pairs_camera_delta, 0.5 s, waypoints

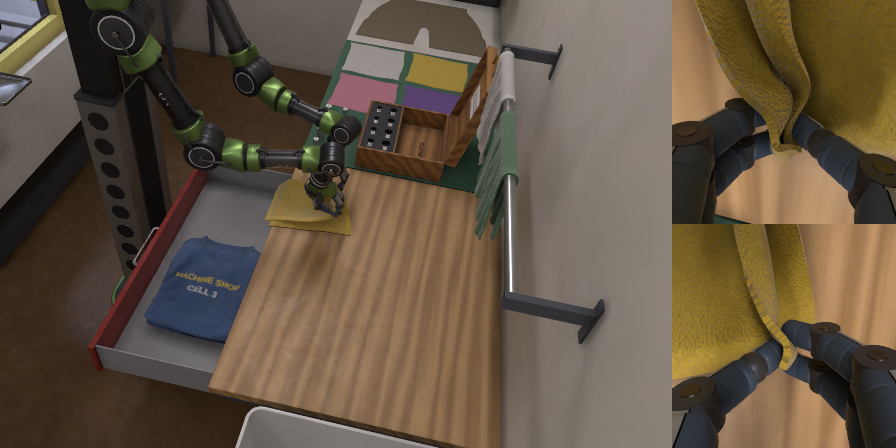R -8 -41 1768, 32 55 77, 95 -17 -27, 0, tips 0 -5 145, 12 7 147, -12 5 147. L -1 -124 1916, 15 74 66, -95 -7 29, 0, tips 0 10 147, 12 -7 146, -12 -7 145. Base. Camera 2128, 9 -70 -71

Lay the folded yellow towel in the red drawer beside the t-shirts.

R: position x=+21 y=+5 z=-6 rotation rx=-1.1 ry=-0.9 rz=+2.3 thumb thumb_x=+0 thumb_y=+25 thumb_z=-16 index index_x=+0 index_y=-20 index_z=-11 middle middle_x=+0 middle_y=-20 middle_z=-11 | L: position x=+0 y=+0 z=+1 rotation rx=+0.2 ry=-0.1 rz=+0.1 grip=-1 thumb thumb_x=+0 thumb_y=-28 thumb_z=-17 index index_x=+0 index_y=+20 index_z=-10 middle middle_x=+0 middle_y=+18 middle_z=-8 | base forward=+0 left=+0 turn_left=+0.0
